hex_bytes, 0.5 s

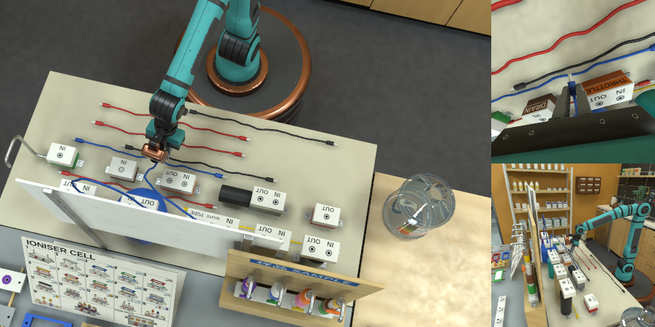R -171 1646 603, -10 95 -30, 93 -1 -36, 13. Base. Camera 2494, 5 94 33, 100 -5 0

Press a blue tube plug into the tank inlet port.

35E7D64CF699432624FF2800800800
